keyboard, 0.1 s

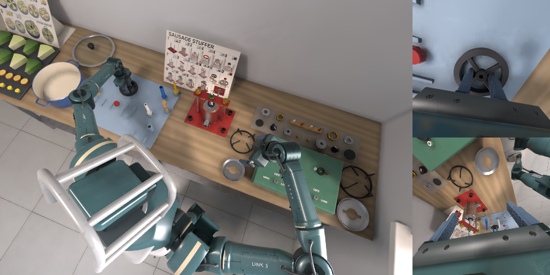R 190 755 238, -27 91 33, -62 10 -78, 110. L -463 1060 732, 0 100 0, 31 -1 95, 33. Base. Camera 1081, 2 93 36, 100 -2 0

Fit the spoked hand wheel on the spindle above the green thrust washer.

L> r12 x33
